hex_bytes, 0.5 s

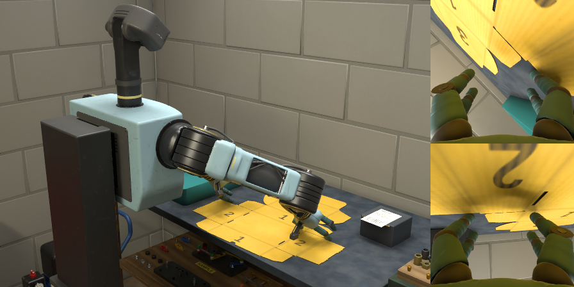R 323 789 1587, 44 69 58, -74 -8 66, 90, tips 18 -53 131, 19 53 131, -19 53 131, -19 -53 131. L 83 764 1848, 72 60 35, -69 66 30, 88, tips 18 51 131, 19 -53 131, -19 -53 131, -19 53 131. Base. Camera 1669, 0 30 95, 100 1 0

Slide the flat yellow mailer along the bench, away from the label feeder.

A0B7EA5D17E28057F73238008008008008008008008008008008008009DC8A45E37F07E47E022780C80B7FA800800800800800800800800800800800800
